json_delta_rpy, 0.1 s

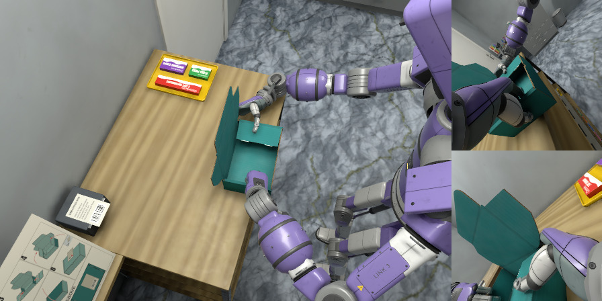R 526 -79 936, -18 98 -7, 98 17 -8, 61, tips 16 10 124, 20 85 125, 3 86 125, -13 85 121. L 441 117 900, 25 -3 -97, -9 99 -6, 6, tips 16 -42 123, 23 -63 123, 6 -63 123, -11 -44 57. Base. Camera 379 555 1994, 15 -45 -88, -96 -29 -2

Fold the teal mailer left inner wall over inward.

{"right": {"grip": 0.62}, "left": {"position": {"x": 1.2, "y": -0.4, "z": 7.8}, "rotation": {"roll": 0.1, "pitch": -1.1, "yaw": -0.3}, "grip": 0.00}}
